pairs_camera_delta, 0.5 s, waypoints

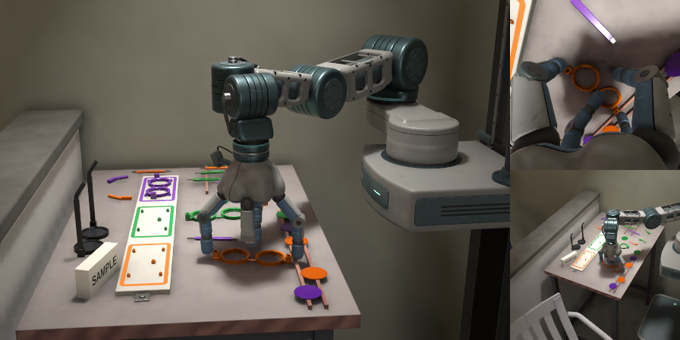R -6 131 1123, 0 95 31, 99 4 -12, 133, tips 0 -75 157, 52 0 158, 0 78 157, 8 0 142. Base. Camera 494, 0 -95 -31

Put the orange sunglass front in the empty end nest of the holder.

position x=-2 y=-9 z=-3 rotation rx=-0.1 ry=+0.3 rz=+0.1 grip=-19 thumb thumb_x=+0 thumb_y=+3 thumb_z=+0 index index_x=+1 index_y=+0 index_z=+0 middle middle_x=+0 middle_y=-6 middle_z=+1 ring ring_x=+0 ring_y=+0 ring_z=+0 | base forward=+1 left=+0 turn_left=+0.0
